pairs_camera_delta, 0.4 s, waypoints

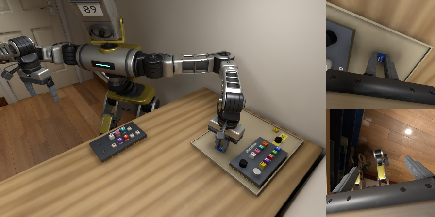R -496 -52 787, 0 80 60, -95 -19 26, 110. L 218 148 712, 0 80 59, -73 -40 55, 17. Base. Camera 563, 0 -80 -59

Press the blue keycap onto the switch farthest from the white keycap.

R: position x=+0 y=+0 z=+0 | L: position x=-29 y=-30 z=-14 rotation rx=+0.2 ry=+13.5 rz=+10.4 grip=-8
